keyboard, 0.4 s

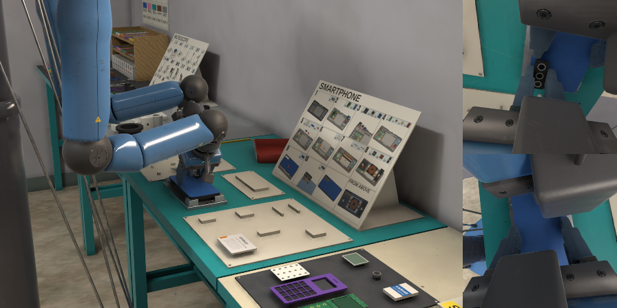R -103 542 1487, -26 78 57, 91 0 42, 60. L -99 543 1544, -1 100 0, -91 -1 -41, 19. Base. Camera 585, 0 31 95, 100 0 0

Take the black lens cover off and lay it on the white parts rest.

L> r4 x5
